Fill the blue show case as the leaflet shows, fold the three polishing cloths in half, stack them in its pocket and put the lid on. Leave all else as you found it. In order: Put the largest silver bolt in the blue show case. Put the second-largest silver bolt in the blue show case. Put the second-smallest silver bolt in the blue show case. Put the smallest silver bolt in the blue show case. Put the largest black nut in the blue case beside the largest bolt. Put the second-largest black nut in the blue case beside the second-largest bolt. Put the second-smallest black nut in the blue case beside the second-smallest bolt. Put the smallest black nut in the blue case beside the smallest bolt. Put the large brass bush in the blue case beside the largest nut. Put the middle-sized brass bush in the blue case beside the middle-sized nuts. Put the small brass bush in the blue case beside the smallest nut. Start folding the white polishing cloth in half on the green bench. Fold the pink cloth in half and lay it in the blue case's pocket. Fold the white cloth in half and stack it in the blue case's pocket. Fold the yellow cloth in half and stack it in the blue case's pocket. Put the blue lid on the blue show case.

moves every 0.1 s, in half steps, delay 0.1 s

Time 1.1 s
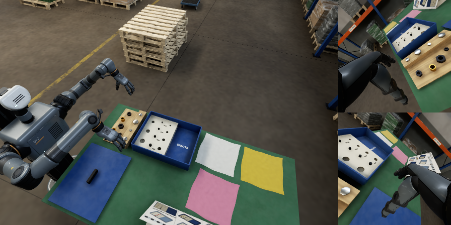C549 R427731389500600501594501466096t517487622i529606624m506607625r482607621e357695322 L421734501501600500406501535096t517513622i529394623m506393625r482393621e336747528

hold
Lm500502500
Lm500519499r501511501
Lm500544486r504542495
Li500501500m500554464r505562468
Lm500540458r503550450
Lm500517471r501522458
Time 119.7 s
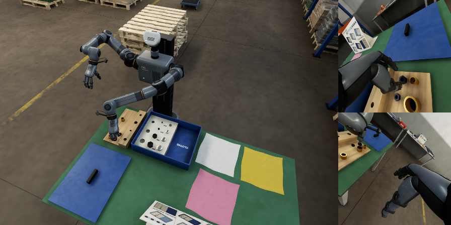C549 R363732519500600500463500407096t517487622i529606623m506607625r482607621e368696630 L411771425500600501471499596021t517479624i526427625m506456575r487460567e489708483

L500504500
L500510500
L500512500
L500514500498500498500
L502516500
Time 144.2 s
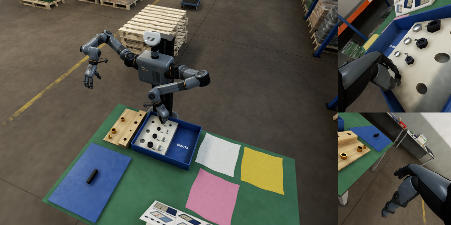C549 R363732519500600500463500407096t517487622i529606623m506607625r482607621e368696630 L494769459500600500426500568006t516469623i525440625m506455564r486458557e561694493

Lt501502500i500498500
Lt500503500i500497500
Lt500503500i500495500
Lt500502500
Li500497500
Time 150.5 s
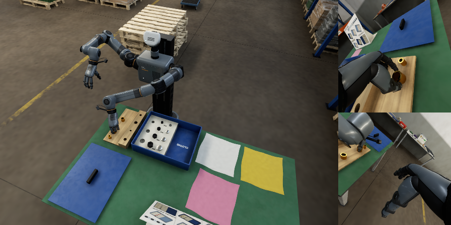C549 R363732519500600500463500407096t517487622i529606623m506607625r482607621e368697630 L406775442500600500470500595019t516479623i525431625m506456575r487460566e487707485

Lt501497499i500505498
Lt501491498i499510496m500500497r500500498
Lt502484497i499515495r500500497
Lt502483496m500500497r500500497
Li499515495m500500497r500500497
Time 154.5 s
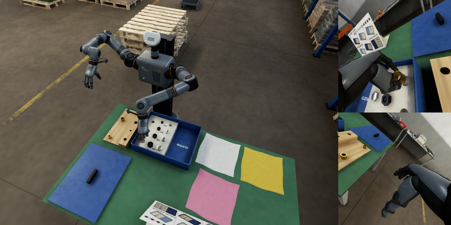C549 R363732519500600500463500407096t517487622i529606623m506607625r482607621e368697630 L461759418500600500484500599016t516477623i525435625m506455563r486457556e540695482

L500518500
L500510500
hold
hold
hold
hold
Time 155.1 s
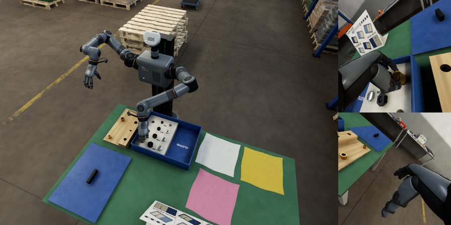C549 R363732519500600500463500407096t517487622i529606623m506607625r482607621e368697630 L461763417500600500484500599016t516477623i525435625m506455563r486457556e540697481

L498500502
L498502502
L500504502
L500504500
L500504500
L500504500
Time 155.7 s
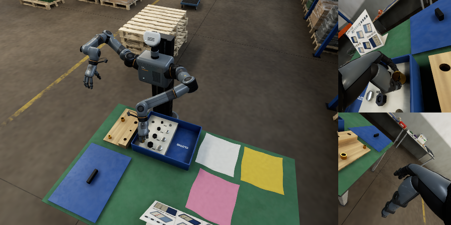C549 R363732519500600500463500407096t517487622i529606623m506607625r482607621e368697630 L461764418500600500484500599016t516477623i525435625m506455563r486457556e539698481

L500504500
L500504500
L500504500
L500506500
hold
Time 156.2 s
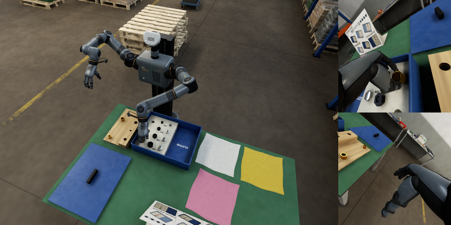C549 R363732519500600500463500407096t517487622i529606623m506607625r482607621e368697630 L461766418500600500484500599016t516477623i525435625m506455563r486457556e539698480

L500504500
L500504502
L502506502
L502506500
L500504500
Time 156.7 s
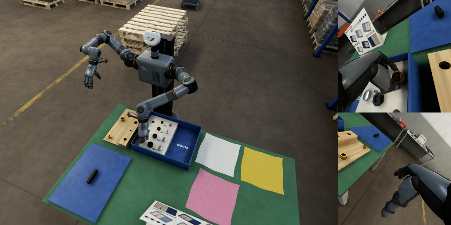C549 R363732519500600500463500407096t517487622i529606623m506607625r482607621e368697630 L461767418500600500484500599016t516477623i525435625m506455563r486457556e539699480

L500504500
L500504500
L500504500
hold
hold
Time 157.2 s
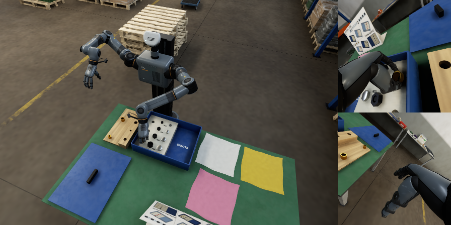C549 R363732519500600500463500407096t517487622i529606623m506607625r482607621e368697630 L461769418500600500484500599016t516477623i525435625m506455563r486457556e539700480

Lt502488498i499511497
Lt501496499i500504499
Lt500501500i500499500
Lt500501500i500499500
Lt500502500i500499500
Lt500502500i500498500
Lt501505500i501494500m500501502r500501502
Lt501503500i501494500m500501505r500501505
Lt501501500m500500506r500501505
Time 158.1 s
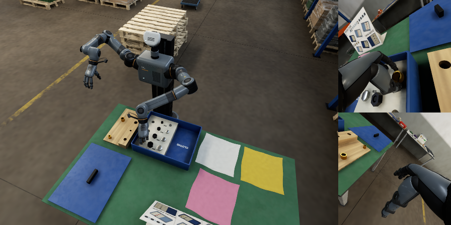C549 R363732519500600500463500407096t517487622i529606623m506607625r482607621e368697630 L461769418500600500484500599024t516482623i526429625m506455565r487458558e539700480

Lt500499500m500500506r500501505
Lm500500506r500501505
Lr500501504
Lm500500503
hold
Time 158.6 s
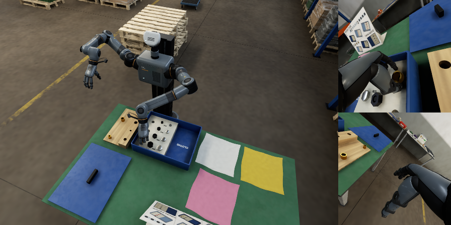C549 R363732519500600500463500407096t517487622i529606623m506607625r482607621e368697630 L461769418500600500484500599025t517482623i526426625m506456574r487459566e539700480

Lr500500501
hold
L500490500
L500480500
L500470500e502482506
L500462502
L494454510
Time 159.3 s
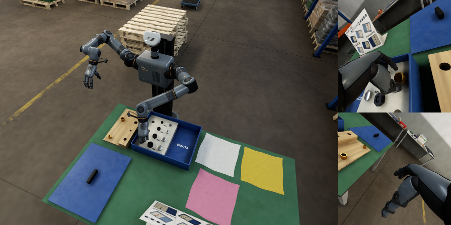C549 R363732519500600500463500407096t517487622i529606623m506607625r482607621e368696630 L461765418500600500484500599025t517482623i526426625m506456575r487459567e539698481

L484456520
L470466534
L458484550
L450494560500502500500e472486500
L448498564e466484500
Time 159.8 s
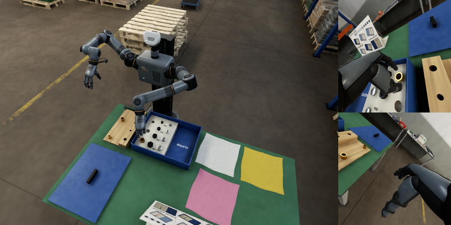C549 R363732519500600500463500407096t517487622i529606623m506607625r482607621e368696630 L455755425500600500484500599025t517482623i526426625m506456575r487459567e537694482

L446498566e464488500
L446500566502502500500e460492498
L446500566e458492498
L446500566e454490500
L448500568
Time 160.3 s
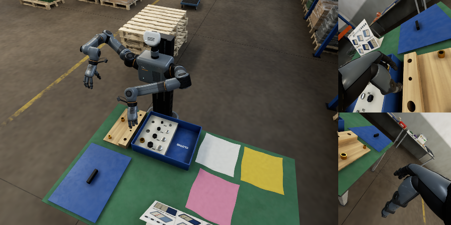C549 R363732519500600500463500407096t517487622i529606623m506607625r482607621e368696630 L440755443500600500485500599025t517482623i526426625m506456575r487459567e527690481

L446500568500502500500
L446500566
L448500562
L454510556e448496510
L460524546500502500500
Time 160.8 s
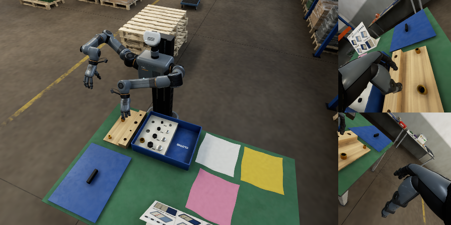C549 R363732519500600500463500407096t517487622i529606623m506607625r482607621e368696630 L426755462500600500486500599025t517482623i526426625m506456575r487459567e513689482

L472536530
L484542514
L490542506
L494536502
L496524502
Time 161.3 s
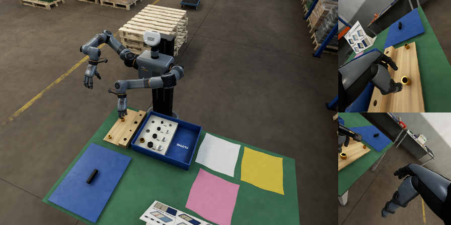C549 R363732519500600500463500407096t517487622i529606623m506607625r482607621e368696630 L419765469500600500487500599025t517482623i526426625m506456575r487459567e503693483

L498516502
L500510502
hold
hold
hold
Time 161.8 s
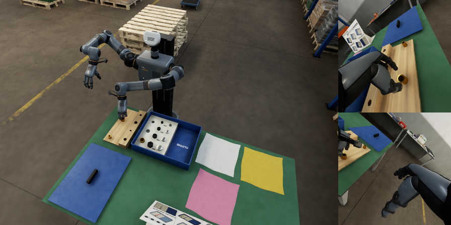C549 R363732519500600500463500407096t517487622i529606623m506607625r482607621e368696630 L418769469500600500487500599025t517482623i526426625m506456575r487459567e502695482

L500504500
L500508498
L500512498502500500500
L500514500
L500514500
L500514500e496500502
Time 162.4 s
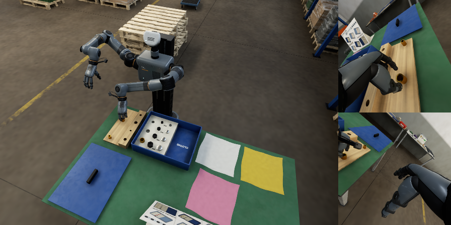C549 R363732519500600500463500407096t517487622i529606623m506607625r482607621e368696630 L418772469500600501487499599025t517482623i526426625m506456575r487459567e502696482

L500512500
L502510500
L502508500
L500506500
L500504500
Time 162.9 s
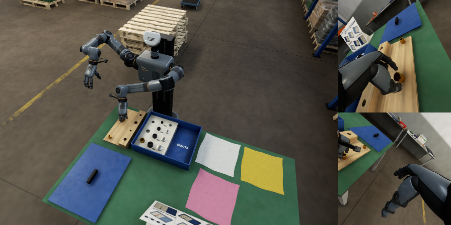C549 R363732519500600500463500407096t517487622i529606623m506607625r482607621e368697630 L418775469500600501487499599025t517482623i526426625m506456575r487459567e501697482

hold
hold
hold
Lt500496501i499505500
hold
Lt500495500i499506500
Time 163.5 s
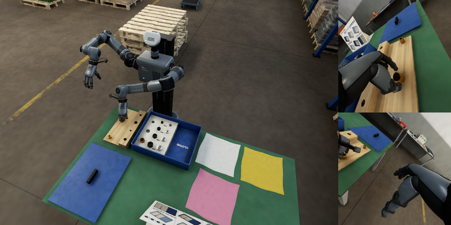C549 R363732519500600500463500407096t517487622i529606623m506607625r482607621e368697630 L418775469500600501487499599022t517480624i526429625m506456575r487459567e501697482

Lt500495500i499506500
Lt500495500i499506500
Lt500495500i499506500
Lt500499499i500502499
Lt501494499i500507498m500500499r500500499
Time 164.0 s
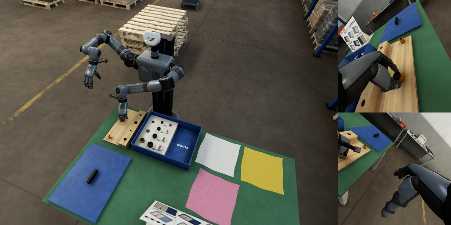C549 R363732519500600500463500407096t517487622i529606623m506607625r482607621e368697630 L418775469500600501487499599013t516475624i525435626m506456575r487459567e501697482

Lt501488497i499512496m500500497r500500497
L500500500t502485496i499514495
Lt502485496m500500497r500500497
Lt503485496i499515495m500500497r500500497
Lm500500497r500500497
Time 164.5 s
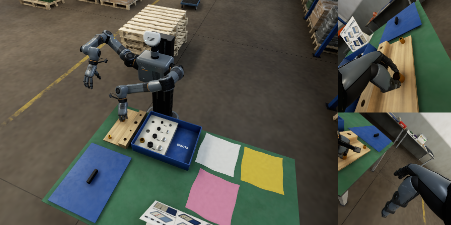C549 R363732519500600500463500407096t517487622i529606623m506607625r482607621e368697630 L418775469500600501487499599011t515473623i525437625m506456571r487459563e501697482

Lm500500497r500500497
hold
L500498500m500500497r500499497
L500494500
L500490500t504486497m500500497r500499498
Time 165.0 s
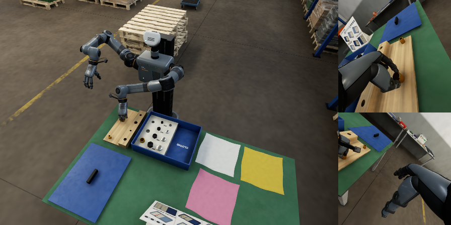C549 R363732519500600500463500407096t517487622i529606623m506607625r482607621e368697630 L418775469500600501487499599011t515473623i525437625m506456566r487459558e501697482

L500486500
L502482500
L502478500
L500472500
L500466500
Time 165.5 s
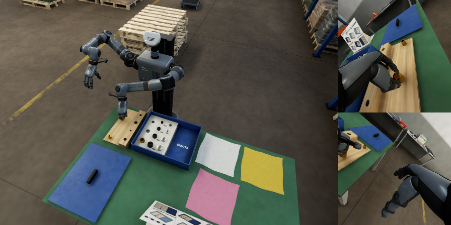C549 R363732519500600500463500407096t517487622i529606623m506607625r482607621e368697630 L418771469500600501487499599011t516474623i525437625m506456564r487458557e502696482

L500460500
L500452502
L506446498e512472508
L514444490e522470508
L530452482
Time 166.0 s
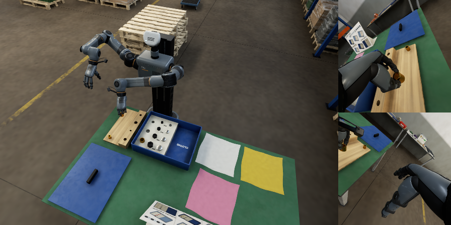C549 R363732519500600500463500407096t517487622i529606623m506607625r482607621e368696630 L419758469500600501487499599011t516474623i525437625m506456564r487458557e504690483

L550468470
L564484462
L568494460
L566498462t505485496m500499499r500499499e566498500
L566500462e564498504
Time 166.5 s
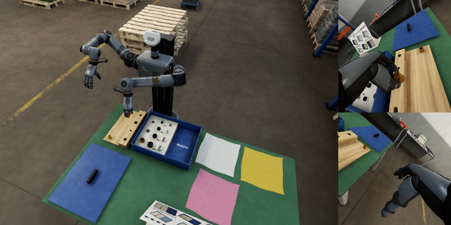C549 R363732519500600500463500407096t517487622i529606623m506607625r482607621e368696630 L434752460500600501487499599011t516474623i525437625m506456564r487458557e520688483

L566498462
L566500460
L568500460
L568500462
L564498462e556504516
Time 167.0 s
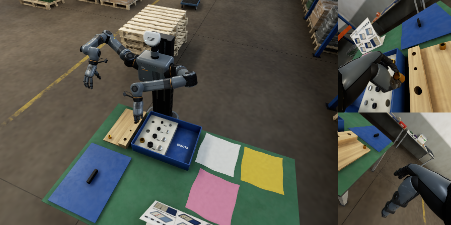C549 R363732519500600500463500407096t517487622i529606623m506607625r482607621e368697630 L452752449500600501487499599012t517474624i525437625m506455563r486457556e538689484

L562498462e552504518
L556504468e546508516
L550516472
L536524478
L518534488
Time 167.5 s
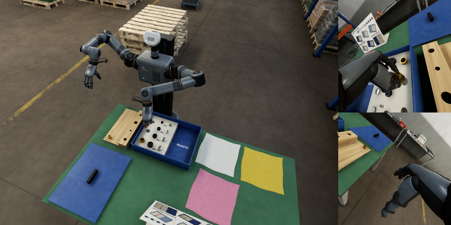C549 R363732519500600500463500407096t517487622i529606623m506607625r482607621e368697630 L468754440500600501487499599012t517474623i525437625m506455563r486457556e552691488

L506536496t502485496
L502532500
L500526502
L500518502
L500510500
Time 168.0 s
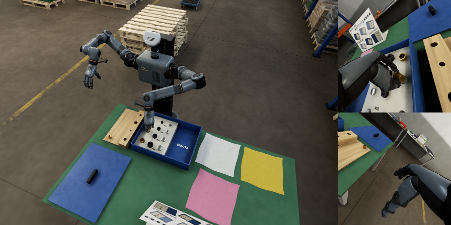C549 R363732519500600500463500407096t517487622i529606623m506607625r482607621e368697630 L469762439500600501487499599011t516473623i525437625m506455563r486457556e553695487

L500504500
hold
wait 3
L500500500
L500502500
L502504500
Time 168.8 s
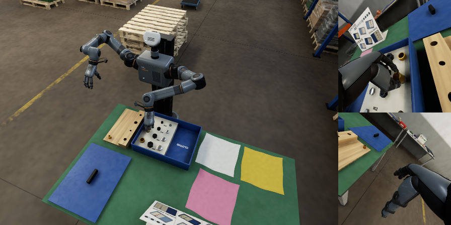C549 R363732519500600500463500407096t517487622i529606623m506607625r482607621e368697630 L469763439500600501487499599011t516473623i525437625m506455563r486457556e553696487

L502506500
L500506500
L500504500
L500504500
L500504502
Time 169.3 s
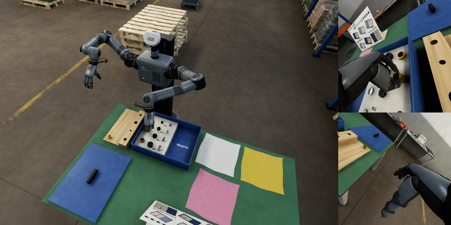C549 R363732519500600500463500407096t517487622i529606623m506607625r482607621e368697630 L469765439500600501487499599011t516473623i525437625m506455563r486457556e553696487

L500504502t505485496
L500506500
L500506500
L500504500
L500504500
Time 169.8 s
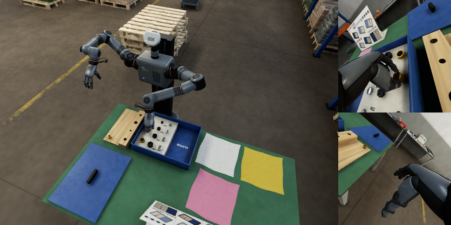C549 R363732519500600500463500407096t517487622i529606623m506607625r482607621e368697630 L469767439500600501487499599012t517474623i525437625m506455563r486457556e553697486

L500506500
L500506500
L500504500
L500504500
L500504502
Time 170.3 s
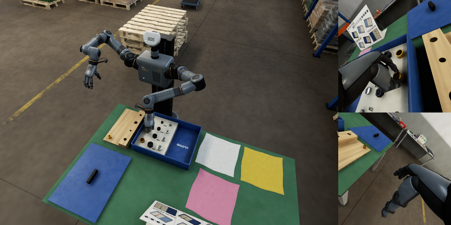C549 R363732519500600500463500407096t517487622i529606623m506607625r482607621e368697630 L469768439500600501487499599012t517474623i525437625m506455563r486457556e553697486

hold
L500502500
Lt503485496
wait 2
Lt501492499i499508498
Lt501500500i500500501
Lt500501500i500499500
